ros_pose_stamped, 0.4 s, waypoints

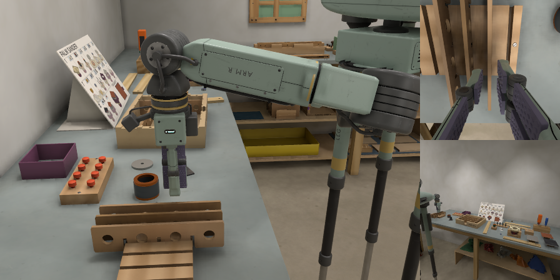R 749 -12 105, 0 0 -100, -50 -87 0, 19. Base. Camera 1038 568 455, -50 -78 -38, -84 54 -1
pose: {position: {x: 0.7489, y: -0.0121, z: 0.1047}, orientation: {x: -0.966, y: 0.258, z: 0.003, w: 0.000}}
gripper: {position: 0.0190}
base: {forward: 0.0000, left: 0.0000, turn_left: 0.000}

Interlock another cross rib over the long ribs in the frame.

pose: {position: {x: 0.7497, y: -0.0123, z: 0.0644}, orientation: {x: -0.966, y: 0.257, z: 0.002, w: 0.001}}
base: {forward: -0.0002, left: 0.0000, turn_left: 0.000}
